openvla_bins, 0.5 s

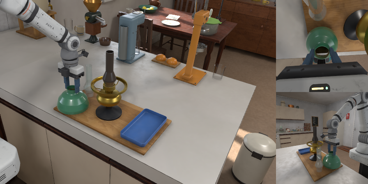R -302 -19 1147, -8 85 53, 86 33 -39, 49. Base. Camera 734, 8 -84 -53

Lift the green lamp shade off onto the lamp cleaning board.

128 133 131 128 128 128 94 128 128 128
